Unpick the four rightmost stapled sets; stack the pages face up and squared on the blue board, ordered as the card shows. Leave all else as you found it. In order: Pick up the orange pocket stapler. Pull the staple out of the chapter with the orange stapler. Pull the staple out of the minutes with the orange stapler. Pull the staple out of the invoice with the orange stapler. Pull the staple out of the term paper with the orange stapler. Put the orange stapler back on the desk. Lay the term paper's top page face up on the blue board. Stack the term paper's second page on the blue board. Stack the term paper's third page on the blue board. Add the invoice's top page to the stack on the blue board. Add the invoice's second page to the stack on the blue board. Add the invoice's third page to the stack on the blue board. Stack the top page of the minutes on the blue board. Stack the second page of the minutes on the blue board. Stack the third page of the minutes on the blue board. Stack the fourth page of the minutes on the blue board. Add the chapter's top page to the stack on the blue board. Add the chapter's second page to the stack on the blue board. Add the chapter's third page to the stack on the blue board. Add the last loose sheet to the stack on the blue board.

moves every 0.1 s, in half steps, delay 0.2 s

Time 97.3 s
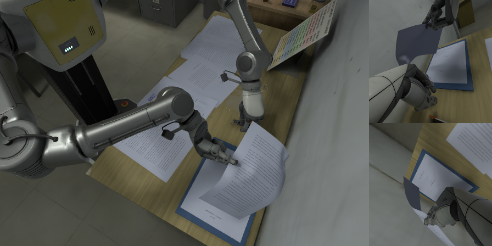C559 R530641300585503448497600502000t517544636i518557636m507548568r489546560e415602290 L552672348501600495482505598008t517462634i525437635m507437635r489457571e520592451

R476594511502500506500t503521493e498548508
R473592515504500508500t503521493e498542508
R471586515506500512500t503521493
R468580513509500514500t503521493
R470566513509500516500t503521493
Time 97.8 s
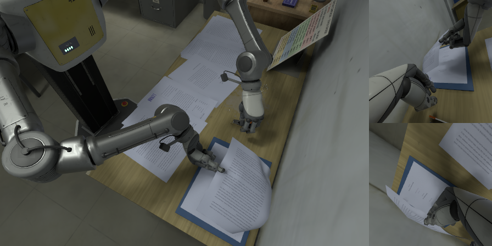C559 R524666303585508448493600504000t517544636i518557636m507548568r489546560e414614291 L552672348501600495482505598008t517462634i525437635m507437635r489457571e520592451

R473542515509500514500t503521493
R475520515508500512500t503521493 L494498488
R474508513506500508500t503521493 L482498451
R476502509504500506500t503521493 L475496425
R486500505t503521493 L480496445
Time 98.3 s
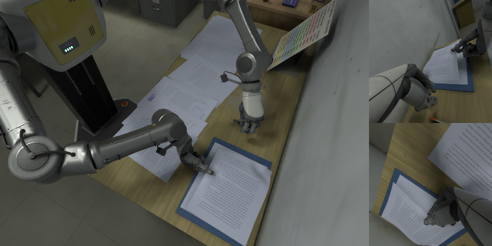C559 R517680306583522449481598511000t517543636i518557636m507548568r489546560e412620292 L552672346501600495482506598008t517462634i525437635m507437635r489457571e520592450

Rt503521493 L491498482
Rt503521493
Rt503521493
R498498500t503521493
Rt503521493
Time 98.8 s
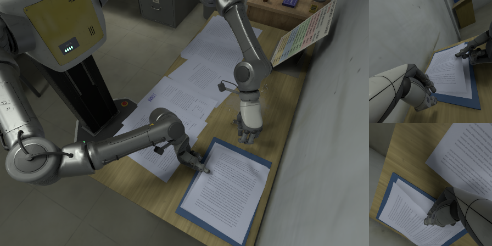C559 R515680308583524449479597513000t517543636i518557636m507548568r489546560e411620291 L549672337501600495482505598008t517462634i525437635m507437635r489457571e518593441

R496500498t503521493
R498500498t503521493
Rt503521493
Rt503521493
Rt503521493
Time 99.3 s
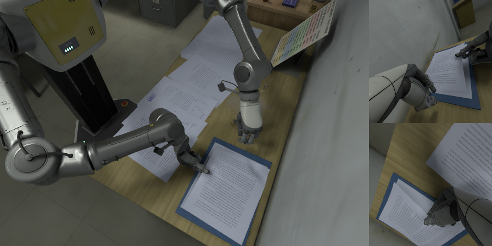C559 R515680307583524449479597513000t517543636i518557636m507548568r489546560e411620291 L549672337501600495482505598008t517462634i525437635m507437635r489457571e518593441

Rt503521493 L498498500
R496498502500498500500t503521493 L489498472
R494498502t503521493 L479500435
R492498502500496500500t503521493 L471506411
R492498500500496500500t503521493 L470516409
R494498502t503521493 L477542435
Rt503521493 L487572468
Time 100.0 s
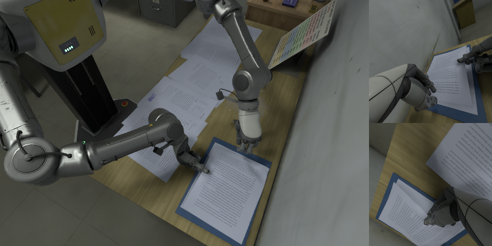C559 R514680307583524451479597512000t517543636i518557636m507548568r489546560e410620291 L546672326501600495482505598008t517462634i525437635m507437635r489457571e515596430

R498498504t503521493 L494572492
Rt503521493 L498546502
Rt503521493 L498520504
Rt503521493 L496510502
Rt502517494i503484494m500500502r500500502
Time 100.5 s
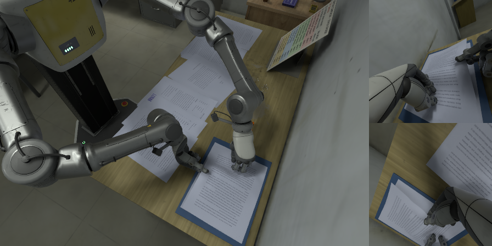C559 R514681307584524451479597512000t517543636i518557636m507548568r489546560e409620290 L543686316501600495482505598008t517462634i525437635m507437635r489457571e509609419

Rt501506497i501495498m500499506r500499505 Lt500501500i501500500
Rt499496498i499505499m500499509r500497508
Rt499494498i498508499r500499506
Rt499494499i499508500m500500506r500499506
Rt499496500m500499504
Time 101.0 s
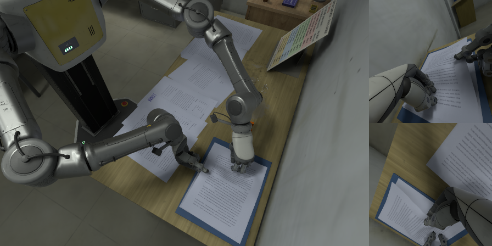C559 R514680308584524451479597512000t517542635i518557636m507547574r489545565e409620290 L543687316501600495482505598008t517462634i526437635m507437635r489457571e508610419

Rt500499500i500501500m500500502
Rt500499500i500501500
R500498500504500510500
R504500498513500522500
R508498498517500531500t500499500i500501500
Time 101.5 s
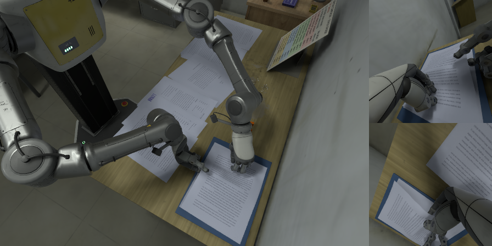C559 R514680308584524451479597512003t516537634i517565635m507547580r489544571e409620290 L543687316501600495482505598009t517462634i526437635m507437635r489457571e508610419

R506496496519500533500t500499500
R504496498519500533500t500498500i500502500
R504498498519500533500t500499500
R502498498519500533500t499497500i499503500 Lt500501501
R498496502519500533500t500499500i499501500
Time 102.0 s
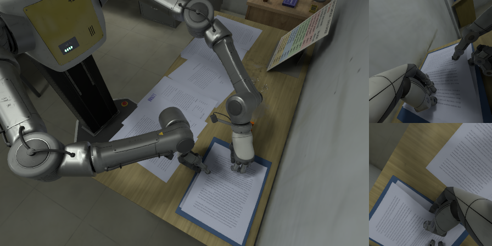C559 R514682307574551457455586525006t516535634i517566635m507547580r489544571e415616293 L543687316501600495482505598009t517462634i526437635m507437635r489457571e508610419

R482494511517500529500t499496500i499504500
R465494519515500525500i500504500
R455490522511500518500
R455482522
R467484515t500499500
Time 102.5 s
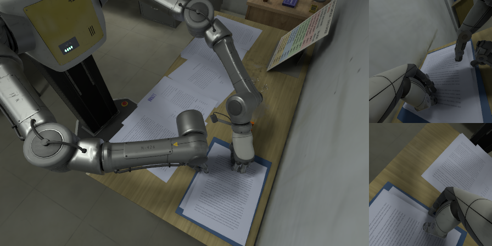C559 R511682309556576468434565538012t515531634i516571635m507547580r489544571e421615298 L543687316501600495482505598008t516462635i526437635m507437635r489457571e508610419

R484492507
Lt500502500
hold
hold
hold
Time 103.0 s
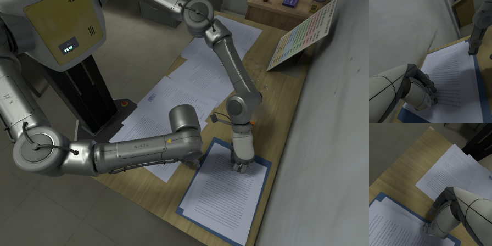C559 R504679312554579470432562539014t515529634i517572635m507547580r489544571e418614295 L543687316501600495482505598008t517462635i526437635m507437635r489457571e508610419

hold
R500498502
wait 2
R498498502
hold
R498500490
R490502456500498500500
R483504425
R480506409500496500500
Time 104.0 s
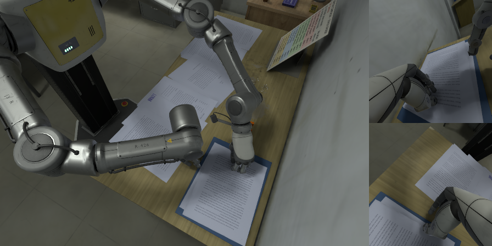C559 R504679312554579469432562539014t515529634i517572635m507547580r489544571e418614295 L543687316501600495482505598009t516462634i526437635m507437635r489457571e508610419

R480506409
R480506411500496500500
R481510417
R483520433498498500500
R488526456
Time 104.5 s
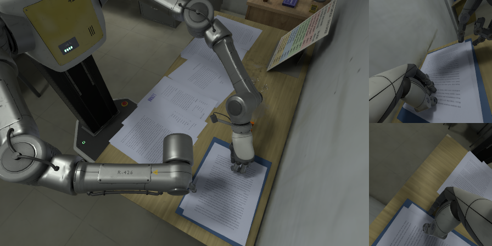C559 R500681290554579472430561537014t515529634i517572635m507547580r489544571e410614289 L543687316501600495482505598009t516462634i526437635m507437635r489457571e508610419

R495516480
L498504506
L500502510500502500500
Ri499503501 L500502512
R498500500i499504501 L500502512500504500500
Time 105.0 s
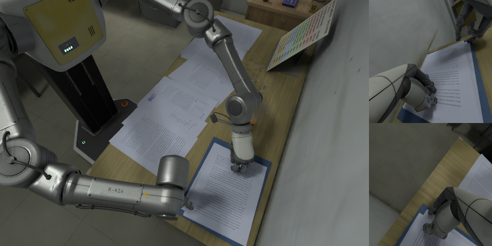C559 R498685279555579472430562536013t515529634i517570635m507547580r489544571e408615288 L543687316501600495482505598008t517461634i526437635m507437635r489457571e509610419

L499502514500504500500t499504501
Ri500505501 L499502514500504500500
L498502512500504500500
Ri500505501 Lt499505501
R498496500i499506501
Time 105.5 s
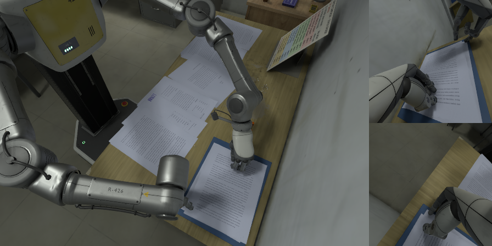C559 R498685279555579472430562536013t515529634i516570635m507547580r489544571e407615288 L543687318501600495485505599007t517460634i526437635m507437635r489457571e510610421

R500482500 L498502506
R503468514i499506501 Lt499505501
R504468558i500501500
R506474598i500497500
R505480618
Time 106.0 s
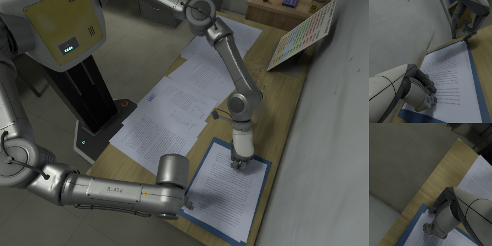C559 R498682280555579472430562536016t515529634i516576636m507547580r489544571e408614287 L543687319501600495486505599008t517461634i526437635m507437635r489457571e510610422

R504482604 Lt499505501
R502490562i500499499
hold
hold
R498498502 Lt499503501
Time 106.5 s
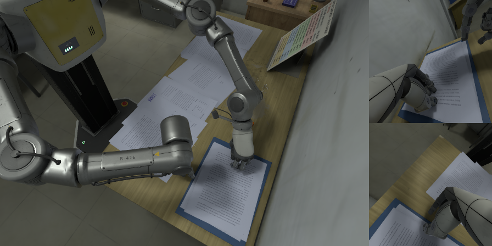C559 R499677303555578471430562536014t515529634i516573636m507547580r489544571e411612290 L544687319501600495486505599010t516463634i526437635m507437635r489457571e510610422

hold
R496498508500496500500 L498496504
R487500529500482500500 L498478504
R478502549500472498500 L493462514t500501501
R472502557500466498500 L476462549t500498500
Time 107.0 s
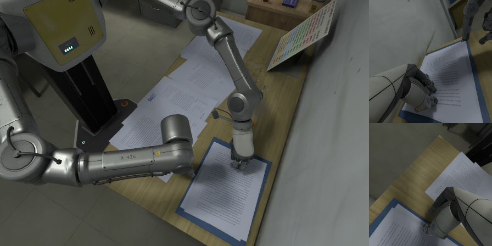C559 R499678304555579472430562536014t515529634i516572635m507547580r489544571e411612290 L544687319501600495486505599011t516464635i526437635m507437635r489457571e510610422

R472504557500466500500 L461474584t501497499
R474504557500466500500 L454480598
R476504555502466500500 L450484598500502502500e525446585
R474504553502466500500 L444488594502506502500t500499500e517456577
R476504553500466500500 L437490591502510502500
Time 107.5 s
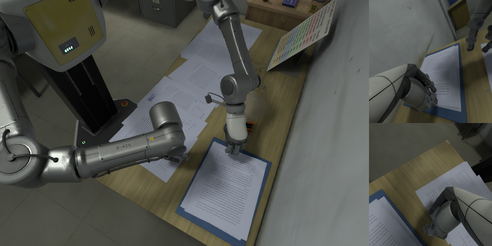C559 R493679318562578488423563514014t515529634i516572635m507547580r489544571e408613288 L537680333502600494486506599010t516463634i526437635m507437635r489457571e517594437

R476504551500466500500 L431496585502516502500
R476500553500466498500 L425498579502522502500
R476504553502466498500 L419506571502528502500
R476504553502466500500 L412510565502532502500
R476504553500466500500 L410512560502536502500
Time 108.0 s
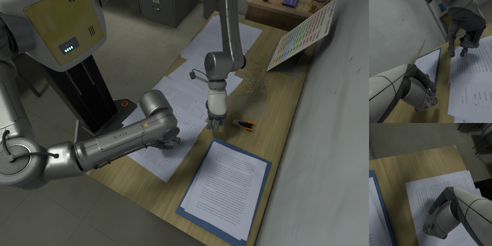C559 R487680332563577508423563490014t515529634i516572635m507547580r489544571e407614287 L521678355501600494496506600009t516462634i526437635m507437635r489457571e520582456

R476504553500466500500 L410512554502538502500
R476504553500466500500 L410516554502538502500
R476504555500466500500 L418522549500534502500
R476502557502466498500 L441536534500524502500
R478506553502468498500 L467544517502514502500
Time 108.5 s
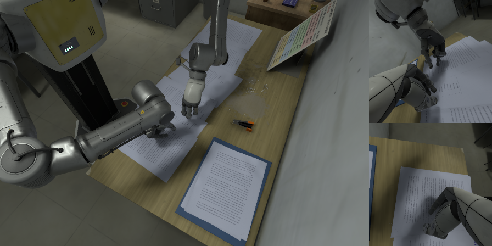C559 R481681347558577527430564467014t515529634i516572635m507547580r489544571e409615289 L499681371499600494527505596009t516462634i526437635m507437635r489457571e521586468

R482520543500474500500 L484530507
R483526527500480500500
R482516499 L496502500500500500500i499500500
R479504471 Lt500501500
R472500451
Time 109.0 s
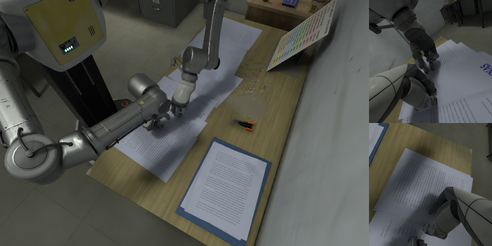C559 R476685360549577541441564451014t515529634i516572635m507547580r489544571e412618291 L491688376498600495538505592008t517461634i526437635m507437635r489457571e521593470

R468500441i500501501 L498502500
R466498437
R470498445i500502501 Lt500502500
R483500469
R494496488
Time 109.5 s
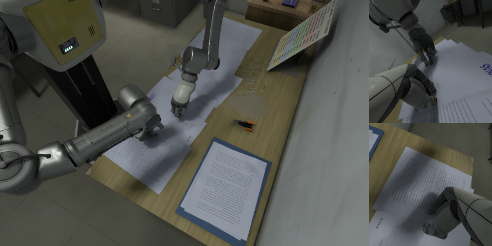C559 R469686348549576542442565450014t515529634i517571635m507547580r489544571e400616284 L491688376498600495538505592008t517461634i525437635m507437635r489457571e521594470

R498482500i499503500 Lt499500500
R494470490 Lt500495499i500502499m500502499r500500498
R476476457i500501500 Lt501491497i500504498m500504498r500500497
R461488425i500499500 Lt501491497m500505498r500500497
R452494410 Lt500494498m500503499r500500497
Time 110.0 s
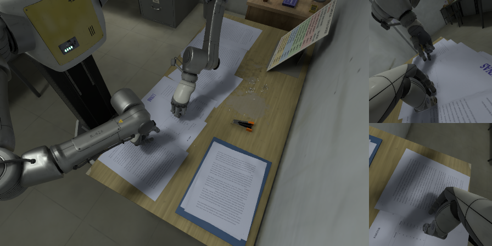C559 R467683343549576542442564450015t515529634i516573636m507547580r489544571e395613281 L491688376498600495538505592007t517461634i525438635m507437635r489457571e521594470

R450492410 Lt500496499i499502500r500500497
R451492412 Lt499498500r500500497
R457494422 Lt499499500r500500497
R476498455 Lt499501500r500499497
R491498486 Lt499503501i500499501m500499501r500499497
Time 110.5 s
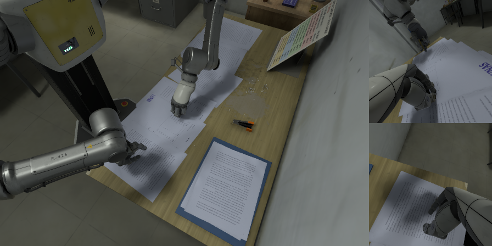C559 R455680321549576542442565450014t515529634i516572636m507547580r489544571e373607274 L491688376498600495538505592000t518453631i525441634m507442633r489457566e521594471

R500498500 Lt499504502m500498502r500499499
Li501498501r500499501
Lr500500502
Lt499503501i501499500r500500503
R492510504 Lr500501503
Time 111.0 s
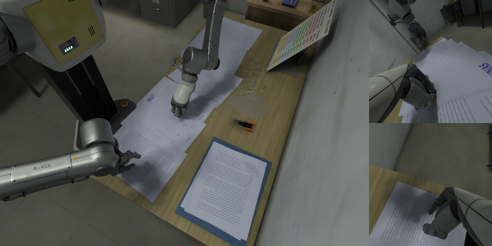C559 R452680315549576542442565450014t515529634i516572636m507547580r489544571e368605273 L491688375498600495538505592000t518455633i525441634m507440635r489455563e521594470

R480534507 Li500499501r500501503
R474544501 Lt499504501
R475526485 Lr500500502
R479506469
R478500457i499504501e470484497 Lr500500502
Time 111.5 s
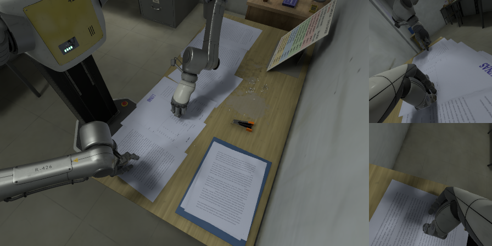C559 R449686315549576542442565450014t515529634i516572636m507547580r489544571e366608273 L491688375498600495538505592000t518455633i525441635m507440635r489456567e521594470

R476500449i499505501e466482497
R476500445i499506501e464482497
R476500445e466488499
R476500443i499507501
R480500455i499508501
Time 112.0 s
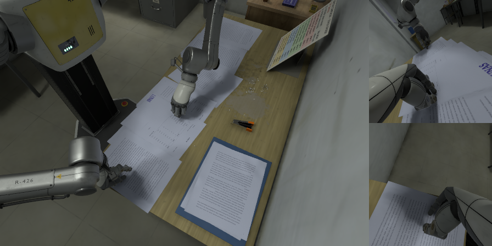C559 R444687304549576542442565450012t515529634i517568635m507547580r489544571e357604272 L491688375498600495538505592001t517457633i525441635m507440635r489456570e521594470

R489500476i499508501
R494492492502498498500i499509502
R496478496510496490500
R489474486517494483500i499507501
R481480465523490479500i500500499
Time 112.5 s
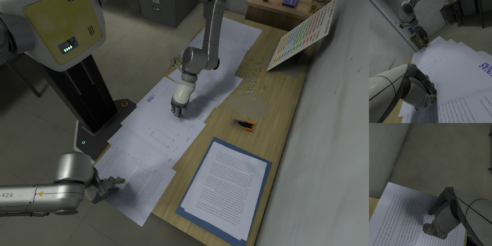C559 R440686295549576542443565450014t515529634i516571635m507547580r489544571e350602272 L491688375498600495538505592001t517457633i525441635m507440635r489456570e521594470

R476490449527486479500i500496499
R476496441529484477500i500495500
R476496441529484475500
R476496441529484475500i500498500
R478500447529486475500
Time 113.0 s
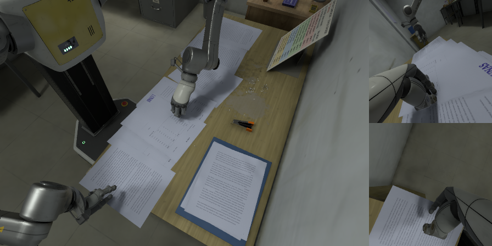C559 R435682286555557561459582461015t515529634i516574636m507547580r489544571e337602274 L490688375498600495538505592001t517457633i525441635m507440635r489456570e521594471

R480510455529486475500
R487522468529484475500
R493538482529484477500
R498548492529486477500
R498552496529486477500
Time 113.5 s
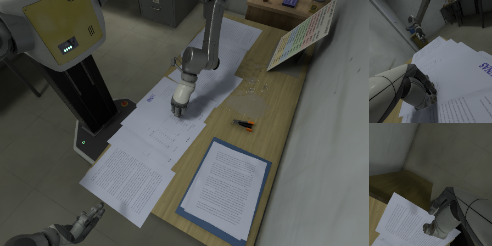C559 R430683274553526580482596480014t515529634i516572636m507547580r489544571e334614277 L490688375498600495538505592001t517457633i525441635m507440635r489456570e521594470

R498542498521488481500
R500522502512494490500
hold
hold
hold
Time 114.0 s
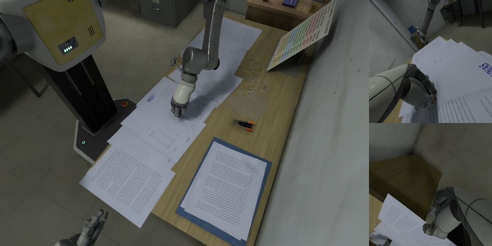C559 R429693272546499589500600501014t515529634i516572636m507547580r489544571e344632280 L491688375498600495538505592001t517458633i525441635m507440635r489456570e521594470

hold
hold
R500496504
hold
R500498502
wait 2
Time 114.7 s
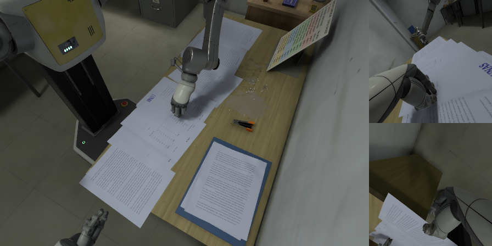C559 R429692272546499589500600501014t515529634i516572636m507547580r489544571e343632280 L490688375498600495538505592001t517457633i525441635m507440635r489456570e521594470

R499498522500508500500
R498498540500514500500t500502500i500497500
R504496548500512500500i500496499
R516496545t500507498i501492498m500500498r500500498
R519498535t500502500i500497500m499500500r500499500
R513500524t500503501i500498501r500500501
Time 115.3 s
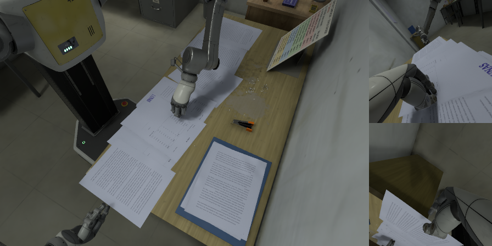C559 R430692278552499585500600500012t515530634i516570636m507547580r489544571e337631281 L490688375498600495538505592001t517458633i525441635m507440635r489456570e521594471

R504498512t500501501i500498501
Rt501504500i501495500m500500501
Rt501506500i501494500
Ri501494500
Rt501505500i501494500
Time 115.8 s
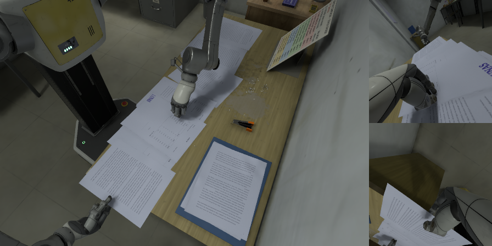C559 R433692283553499585500600501004t516535634i517564636m506547580r489544572e336631281 L490688375498600495538505592001t517457633i525441635m507440635r489456570e521594470

Rt501505500i501494500
Rt501505500i501494499
R500494502498500502500t501505500i500494498
R500468504490500506500t501506499i500497499
R502440506482500511500t501509497i501492497m500500499r500500499e489434480
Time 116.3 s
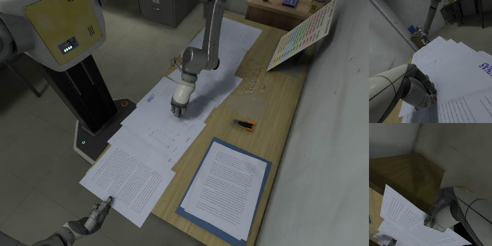C559 R433692283553499585500600501000t517541635i518557636m507547580r489544572e336631281 L490688375498600495538505592001t517457633i525441635m507440635r489456570e521594470

R502424508482502511500t502514495i503486495m500500497r500500497
R504422510486502507500t502518493i503481493m500500496r500500497 L498498502
R504420510490502506500t502518494r500500497 L498482502
R504418510492502506500t502518493m500500497r500500497 L500464502
R504412512490502506500t502519493m500500497r500500497 L510458498
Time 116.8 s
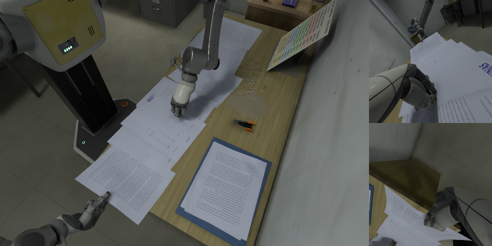C559 R434679284553513584493599489000t517541635i518557636m507547577r489544569e332617278 L490688375498600495538505592001t517458633i525441635m507440635r489456570e521594470

R505412514490502506500t502519493m500500497r500500497 L522466493t499503500i500497500m500497500r500500502
R507406514490504506500t502519493m500500497r500501497 L528472491
R509404514490504506500t502519493m500500497r500501497 L528474489
R513400516490506506500t502519494m500500497r500501497 L528472489
R521400515490510508500t502519494m500500497 L528472489
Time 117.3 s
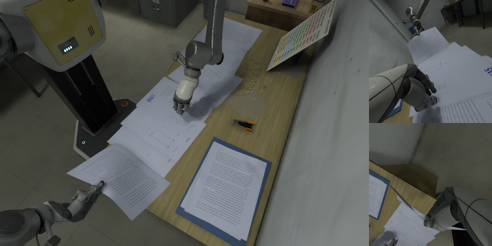C559 R435658287555523580487597481000t517540635i518556636m507547573r489544564e329601277 L494680374498600495538505592007t517461634i525438635m507437635r489456571e521590472

R537404517490520508500t502520494m500501497r500501498e520456495 L528474489
R551416514492530506500t502519493e528464495 L530476489500498500500e502506500
R561438514496534502500t502519493r500501499 L532480489500496500500
R564456511498536502500t502519493 L534482487500494500500
R564464509500538502500t502519493 L533482485498492500500
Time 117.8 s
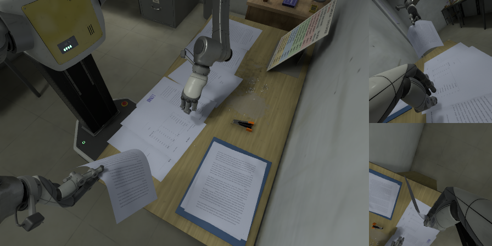C559 R443634289564534569477594475000t517540636i518556636m507548568r489546560e331587276 L502673370498600495538505592009t517462634i525437635m507437635r489456572e521589473

R564470509500538502500t502520493 L533486485498492498500
R564472511498538500500t502520493 L534490487500492498500
R567474513498538500500t502520493 L534492487500490500500
R569480513498540498500t502520493 L536496487500488500500
R573484513500540496500t502520493 L536498487500488500500
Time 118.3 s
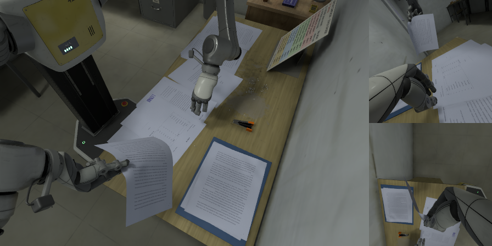C559 R461625290583536543468593484000t517540635i518556636m507548568r489546560e342586274 L511670366498600495532505595009t516462634i525437635m507437635r489456572e521589471

R575490513500538496500t502520493 L536500487500488498500
R577496515498538494500t502520493 L536500487498486498500
R579504517498538492500t502520493 L535500485498486498500
R581512519498538490500t502520493 L533500485500486500500
R585522519498538488500t502520493 L535500485500486500500
